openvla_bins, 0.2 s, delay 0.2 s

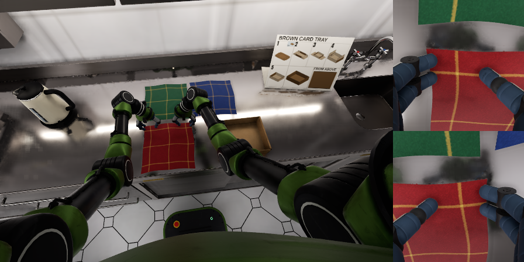R -65 -43 990, 2 48 88, 99 -10 4, 47, tips 0 -33 146, 12 31 146, -12 32 146. L -257 -25 980, -2 49 87, 99 -8 7, 48, tips 0 33 145, 12 -32 146, -12 -32 147. Base. Camera 873, 0 -48 -88

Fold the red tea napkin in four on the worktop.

128 129 129 128 128 128 97 128 128 128 128 128 128 128 128 128 129 129 129 128 128 128 97 128 128 128 128 128 128 128 128 128 128 128 128
